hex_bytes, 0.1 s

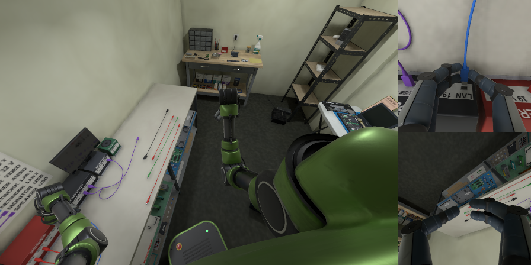R 126 555 581, -22 96 20, -68 0 -73, 16, tips 0 -17 130, 12 16 131, -12 16 131. L -692 856 114, -5 100 5, -26 3 -97, 10, tips 0 14 145, 12 -14 146, -12 -13 146. Base. Head -24 50. Camera 1756, 0 77 64, 100 0 0

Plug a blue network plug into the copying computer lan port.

800800800800800800DFB8008008008008008008008008007E7803805800800800FFF800800800800800800800800800800800800800800
